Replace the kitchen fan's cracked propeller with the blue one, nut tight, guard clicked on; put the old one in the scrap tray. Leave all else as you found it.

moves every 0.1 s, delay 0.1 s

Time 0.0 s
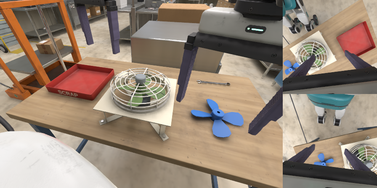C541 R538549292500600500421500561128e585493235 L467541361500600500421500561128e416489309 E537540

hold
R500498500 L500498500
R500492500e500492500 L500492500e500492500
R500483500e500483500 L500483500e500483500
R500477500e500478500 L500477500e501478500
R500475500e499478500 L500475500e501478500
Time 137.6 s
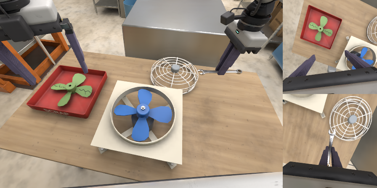C554 R584591346499600498503502600012e618519280 L444565313500600500595500532127e385516271 E496553

R528515518501504499500
R521514514501504499500
R517515511501503499500
R512518508
R508521506500501500500
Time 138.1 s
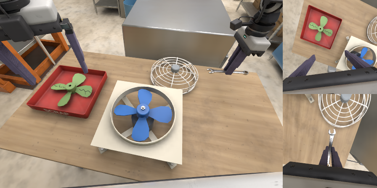C554 R598600354500600499511501599012e616524282 L444565313500600500595500532127e385516271 E496553

R504524503
R501524501e498506502
R500520500
R500515500
R500509500
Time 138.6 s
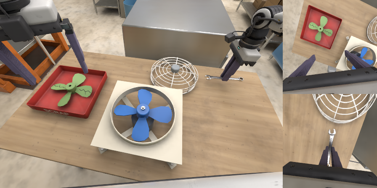C554 R599613355500600499511501599012e615528284 L444565313500600500595500532127e385516271 E496553

hold
hold
hold
hold
R499507501
R499515502501500500500
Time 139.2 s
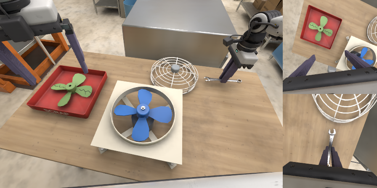C554 R599614355500600499511501599012e615529285 L444565313500600500595500532127e385516271 E496553

R499516502
R500512501500500500517
hold
hold
R500500500
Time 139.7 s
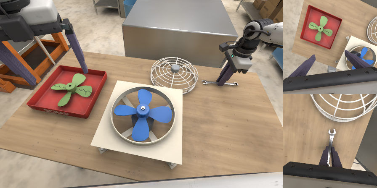C554 R599620355500600499511501599016e614531286 L444565313500600500595500532127e385516271 E496553

hold
hold
hold
hold
R500483500
R498465501501500500532
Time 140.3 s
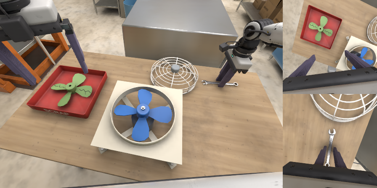C554 R599618355500600499511501599029e614530285 L444565313500600500595500532127e385516271 E496553

R490455502
R479456503
R465466506
R454478508e478487517
R447488510e472490520
